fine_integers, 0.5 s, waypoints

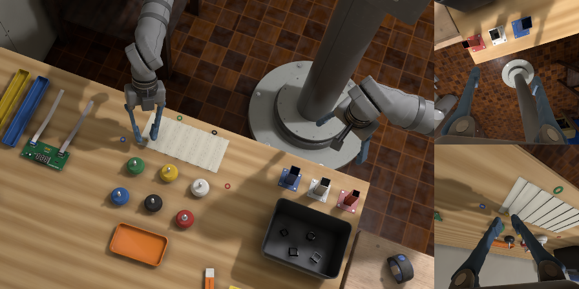R 715 -292 45, 42 24 -88, -72 68 -16, 23. L 472 158 150, 0 0 -100, -24 -97 0, 124. Camera 1110 132 1492, -31 -16 -94, -55 83 4
71536,-29174,4463,-10927,24024,671,2300,47196,15765,14969,31177,-3720,13,12400

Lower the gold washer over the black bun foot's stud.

70818,-29397,4249,-2743,23531,1124,2300,47205,15773,14970,31191,-3719,9,12400
